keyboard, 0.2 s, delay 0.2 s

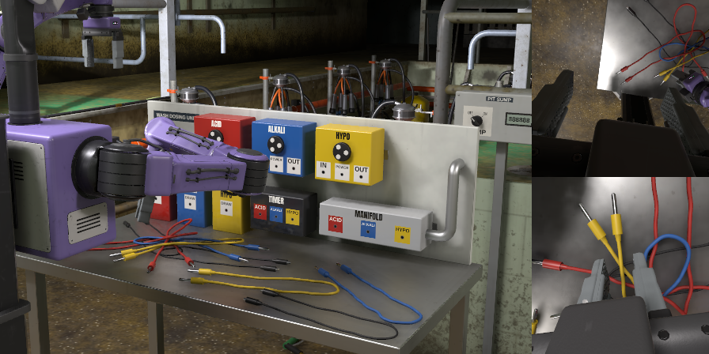R -308 508 1830, -25 97 -8, -30 0 95, 28. L -440 145 2065, 0 100 0, 85 0 -52, 94. Base. Camera 610, 0 22 98, 100 0 0

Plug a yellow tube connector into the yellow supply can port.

R> a7 f12 s2 k1 e1 j2 x8
